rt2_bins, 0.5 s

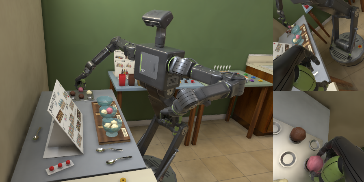R 249 -640 40, -7 5 -100, 77 -63 -9, 23, tips 15 20 124, 15 72 125, 7 43 70, -10 40 62, -21 39 56. L 332 416 233, 0 0 -100, 41 91 0, 28, tips 15 -17 124, 16 -77 125, 6 -44 74, -10 -40 66, -21 -39 59. Base. Camera 989 891 722, -62 -69 -38, -76 64 8

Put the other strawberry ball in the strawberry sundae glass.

0 142 182 174 129 129 141 233 128 128 128 128 128 128 128 128 124 128 129 126 127 128 126 128 128 128 128 128 128 180 128 128 128 128 128 128 128 128 128 128 128 128 128 128 128 128 128 128
